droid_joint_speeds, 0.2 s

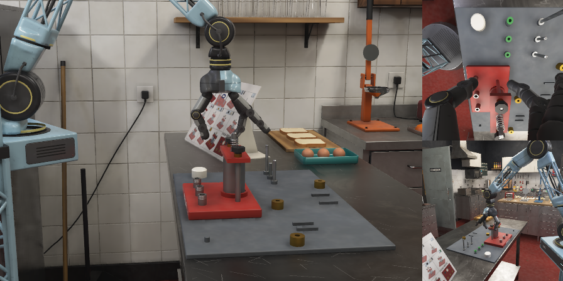R joints 29 19 -13 116 6 46 -8, 490 -362 181, 0 0 -100, 80 -60 0, 62, tips 0 -43 176, 30 124 157, 0 41 178, -30 124 157. Torso joints 528. Base. Camera -505 -1506 465, 63 75 -20, 77 -64 0

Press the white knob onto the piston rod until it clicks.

[-0.14, -0.01, 0.23, 0.25, -0.09, -0.27, -0.38, 0.59, 0.000, 0.000, 0.000, 0.000, 0.000, 0.000, 0.000, 0.000, 0.000, 0.000, 0.000, 0.000, 0.000, 0.000, 0.000, 0.00]
